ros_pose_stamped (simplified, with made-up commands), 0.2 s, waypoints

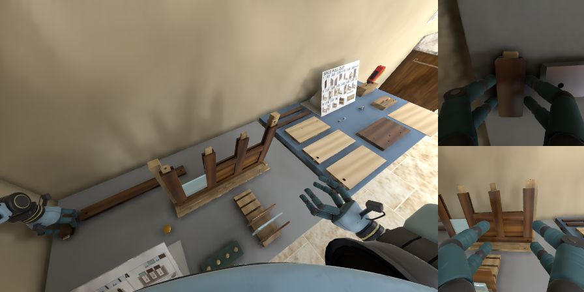R 271 -339 1020, 89 44 -10, 44 -90 -7, 60, tips 19 -38 131, 19 38 131, -19 38 131, -19 -38 131. L 369 600 784, 0 0 -100, 28 -96 0, 38, tips 19 26 131, 19 -28 131, -19 -28 131, -19 28 131. Base. Camera 128 -11 1463, 63 -10 -77, -16 -99 0
right_pose: {position: {x: 0.2713, y: -0.3394, z: 1.0200}, orientation: {x: -0.726, y: -0.145, z: -0.649, w: 0.176}}
right_gripper: {position: 0.0600}
right_thumb: {thumb_x: 0.0190, thumb_y: -0.0381, thumb_z: 0.1307}
right_index: {index_x: 0.0186, index_y: 0.0380, index_z: 0.1309}
right_middle: {middle_x: -0.0186, middle_y: 0.0384, middle_z: 0.1311}
right_ring: {ring_x: -0.0186, ring_y: -0.0381, ring_z: 0.1309}
left_pose: {position: {x: 0.3687, y: 0.5998, z: 0.7837}, orientation: {x: 0.990, y: 0.144, z: 0.000, w: 0.000}}
left_gripper: {position: 0.0382}
left_thumb: {thumb_x: 0.0186, thumb_y: 0.0264, thumb_z: 0.1313}
left_index: {index_x: 0.0186, index_y: -0.0280, index_z: 0.1311}
left_middle: {middle_x: -0.0186, middle_y: -0.0278, middle_z: 0.1313}
left_ring: {ring_x: -0.0186, ring_y: 0.0279, ring_z: 0.1310}
base: {forward: 0.0000, left: 0.0000, turn_left: 0.000}

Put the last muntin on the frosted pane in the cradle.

right_pose: {position: {x: 0.2717, y: -0.3399, z: 1.0198}, orientation: {x: -0.724, y: -0.143, z: -0.651, w: 0.174}}
right_gripper: {position: 0.0603}
right_thumb: {thumb_x: 0.0189, thumb_y: -0.0387, thumb_z: 0.1314}
right_index: {index_x: 0.0186, index_y: 0.0381, index_z: 0.1309}
right_middle: {middle_x: -0.0186, middle_y: 0.0391, middle_z: 0.1310}
right_ring: {ring_x: -0.0186, ring_y: -0.0388, ring_z: 0.1308}
left_pose: {position: {x: 0.3689, y: 0.6001, z: 0.7844}, orientation: {x: 0.990, y: 0.142, z: 0.000, w: 0.000}}
left_gripper: {position: 0.0224}
left_thumb: {thumb_x: 0.0186, thumb_y: 0.0226, thumb_z: 0.1304}
left_index: {index_x: 0.0186, index_y: -0.0233, index_z: 0.1302}
left_middle: {middle_x: -0.0186, middle_y: -0.0210, middle_z: 0.1303}
left_ring: {ring_x: -0.0186, ring_y: 0.0214, ring_z: 0.1300}
base: {forward: -0.0001, left: -0.0001, turn_left: 0.000}
